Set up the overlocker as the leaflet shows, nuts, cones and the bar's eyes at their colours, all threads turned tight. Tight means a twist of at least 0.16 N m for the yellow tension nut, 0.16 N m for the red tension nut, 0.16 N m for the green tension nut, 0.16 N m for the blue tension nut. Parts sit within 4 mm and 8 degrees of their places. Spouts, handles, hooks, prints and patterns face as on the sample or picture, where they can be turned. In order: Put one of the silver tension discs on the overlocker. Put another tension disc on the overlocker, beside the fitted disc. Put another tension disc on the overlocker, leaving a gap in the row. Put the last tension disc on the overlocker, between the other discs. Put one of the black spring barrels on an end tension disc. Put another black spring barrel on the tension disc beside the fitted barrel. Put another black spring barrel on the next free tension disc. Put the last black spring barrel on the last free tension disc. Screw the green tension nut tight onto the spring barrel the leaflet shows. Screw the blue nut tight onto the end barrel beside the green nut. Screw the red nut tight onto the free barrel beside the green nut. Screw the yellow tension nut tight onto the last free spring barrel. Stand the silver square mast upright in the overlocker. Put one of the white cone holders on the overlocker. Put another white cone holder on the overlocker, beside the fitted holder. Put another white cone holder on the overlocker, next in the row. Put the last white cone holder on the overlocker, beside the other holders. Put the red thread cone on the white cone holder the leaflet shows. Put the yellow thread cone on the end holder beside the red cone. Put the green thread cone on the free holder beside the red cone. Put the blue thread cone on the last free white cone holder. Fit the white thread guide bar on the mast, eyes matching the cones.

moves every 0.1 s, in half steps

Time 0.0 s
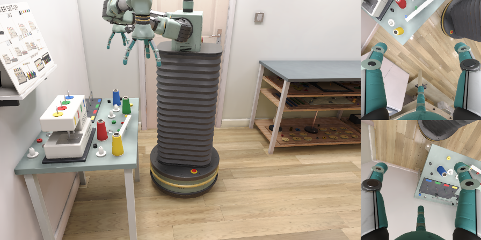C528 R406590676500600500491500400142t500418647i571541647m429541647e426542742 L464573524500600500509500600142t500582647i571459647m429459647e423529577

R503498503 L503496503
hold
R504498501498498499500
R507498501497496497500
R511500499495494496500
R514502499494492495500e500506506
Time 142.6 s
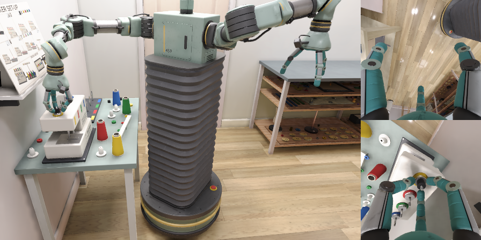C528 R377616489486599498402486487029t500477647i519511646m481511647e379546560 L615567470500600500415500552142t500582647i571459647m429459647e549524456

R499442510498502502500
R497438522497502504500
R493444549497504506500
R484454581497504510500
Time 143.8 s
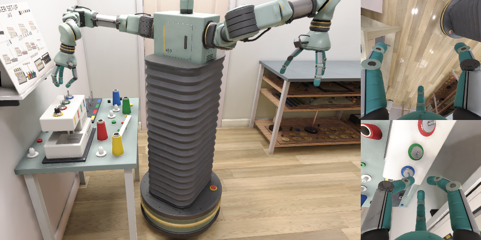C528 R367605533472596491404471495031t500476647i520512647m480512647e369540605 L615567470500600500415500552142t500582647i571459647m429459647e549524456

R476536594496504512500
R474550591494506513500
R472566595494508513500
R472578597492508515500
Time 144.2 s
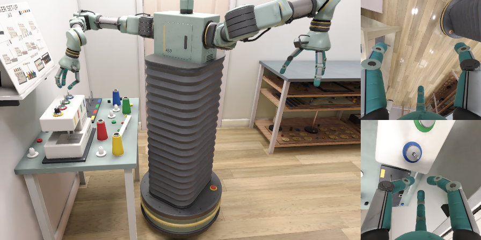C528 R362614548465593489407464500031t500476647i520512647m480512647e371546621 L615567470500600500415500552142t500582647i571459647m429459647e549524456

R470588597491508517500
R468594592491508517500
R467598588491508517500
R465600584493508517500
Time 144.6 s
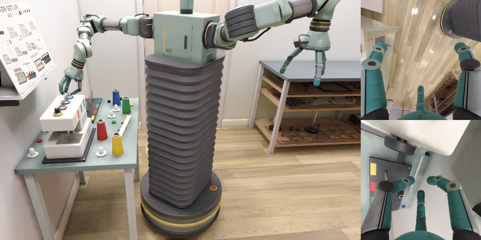C528 R356630563456589487410456506031t500476647i520512647m480512647e375552635 L615567470500600500415500552142t500582647i571459647m429459647e549524456

R464602578493508519500
R466598570495510519500
R466584554495508518500
R468564536498506514500
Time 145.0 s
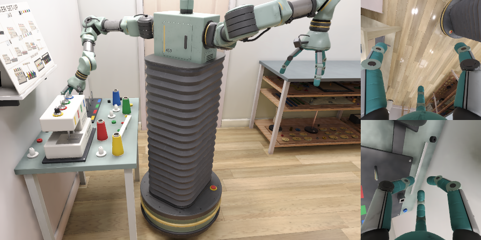C528 R350645574446583487416447512031t500476647i520512647m480512647e377555639 L615567470500600500415500552142t500582647i571459647m429459647e549524456

R477536519499504508500
hold
hold
R502498500
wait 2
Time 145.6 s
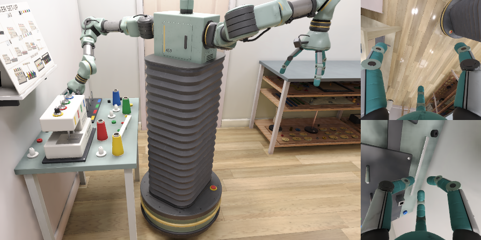C528 R348649575444582488417446513031t500476647i520512647m480512647e376556637 L614567470500600500415500552142t500582647i571459647m429459647e549524456

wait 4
R502496500
hold
hold
R488506500499500504500
R474516498499500506500
R454526495499502506500
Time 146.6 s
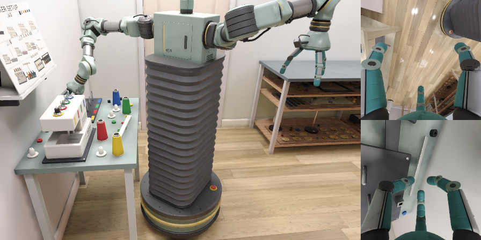C528 R346650575443581488418444513031t500476647i520512647m480512647e376557636 L615567470500600500415500552142t500582647i571459647m429459647e549524456

R442530494499504504500
R437530489500508500500
R438528483499510496500
R443528473499512490500
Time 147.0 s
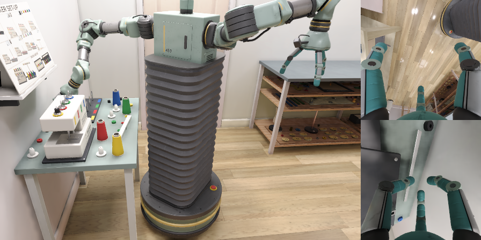C528 R336655573442581490419444516031t500476647i520512647m480512647e374559630 L614567470500600500415500552142t500582647i571459647m429459647e549524456

R452526467500514488500
R466522459500514488500
R480518459502512488500
R492510471501508492500
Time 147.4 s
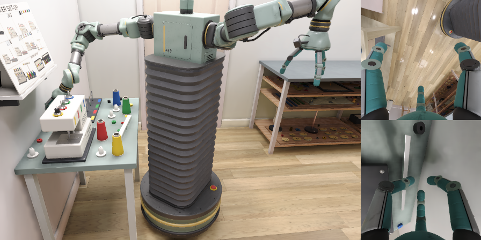C528 R329660567447585494417450522031t500476647i520512647m480512647e372562621 L614567470500600500415500552142t500582647i571459647m429459647e549524456

hold
hold
hold
hold
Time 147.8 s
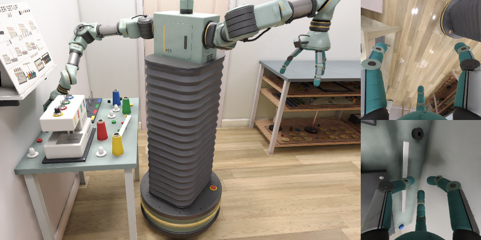C528 R329661565449586495416451524031t500476647i520512647m480512647e371562619 L615567470500600500415500552142t500582647i571459647m429459647e549524456

hold
R502498500
Re503510507
Re506520513
Re508528515
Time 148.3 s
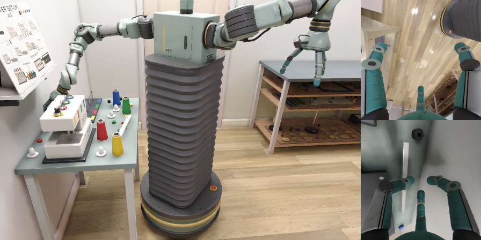C528 R329661565449586495416451523031t500476647i520512647m480512647e371563620 L614567470500600500415500552142t500582647i571459647m429459647e549524456

Re510528518
Re510528518
Re510530516
Re510530514
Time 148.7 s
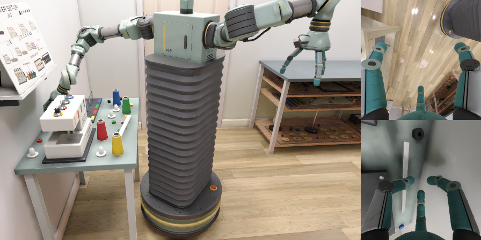C528 R329661565449586495416451524031t500476647i520512647m480512647e373568623 L615567470500600500415500552142t500582647i571459647m429459647e549524456

Re510530514
Re510530512
Re512530514
Re512532512
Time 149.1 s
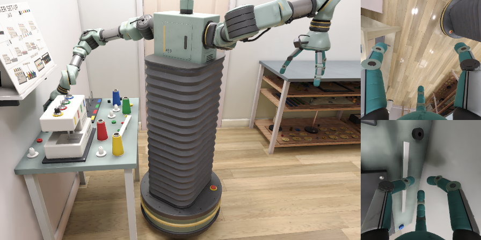C528 R329661565449586495416451524031t500476647i520512647m480512647e375572626 L615567470500600500415500552142t500582647i571459647m429459647e549524456

Re513532510
Re514534512
Re516536513
Re517540509
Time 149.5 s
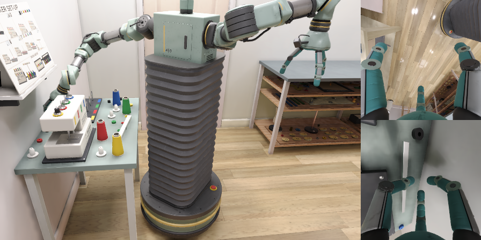C528 R329661565449586495416451524031t500476647i520512647m480512647e377577628 L614567470500600500415500552142t500582647i571459647m429459647e549524456

Re519542509
Re521544509
Re523548509
Re525552506
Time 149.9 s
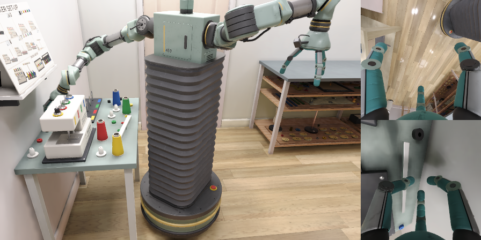C528 R329661565449586495416451523031t500476647i520512647m480512647e380584630 L615567470500600500415500552142t500582647i571459647m429459647e549524456

Re530556504
Re532560501
Re536564499
Re539568496
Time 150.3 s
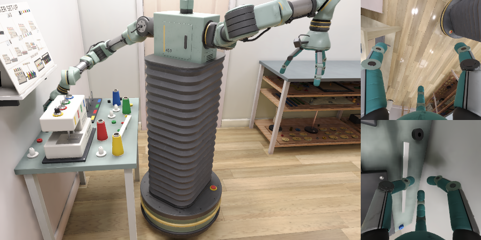C528 R329661565449586495416451523031t500476647i520512647m480512647e385593631 L615567470500600500415500552142t500582647i571459647m429459647e549524456

Re544572490
R502498502e547572485
Re537556485
hold
